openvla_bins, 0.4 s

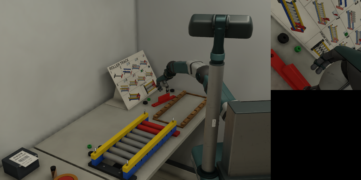R 187 3 2099, 23 80 56, -66 -29 69, 41, tips 15 19 124, 24 74 125, 6 75 125. Base. Camera 955, -2 -91 -41

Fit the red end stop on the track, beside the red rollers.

129 139 133 128 128 128 86 127 132 128 128 124 128 128 125 128 128 128 128
